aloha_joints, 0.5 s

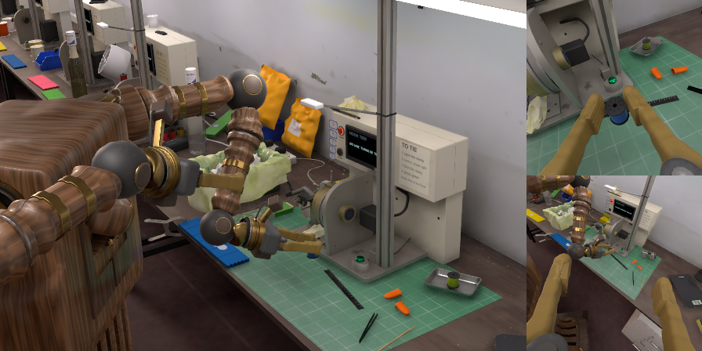R joints 131 64 74 140 121 25 1, 330 -55 433, 23 88 -41, 95 -29 -9, 100. L joints 97 43 27 131 0 101 149, 430 339 104, 83 42 -36, 47 -88 5, 24. Torso joints 326. Camera 636 -1054 881, -19 90 -40, 98 19 -6
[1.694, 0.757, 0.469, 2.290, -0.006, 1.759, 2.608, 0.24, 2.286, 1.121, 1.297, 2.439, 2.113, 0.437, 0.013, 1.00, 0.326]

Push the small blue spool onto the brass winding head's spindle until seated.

[2.181, 1.170, 0.336, 2.457, 0.094, 1.666, 2.433, 0.01, 2.290, 1.121, 1.302, 2.435, 2.121, 0.443, 0.013, 1.00, 0.323]
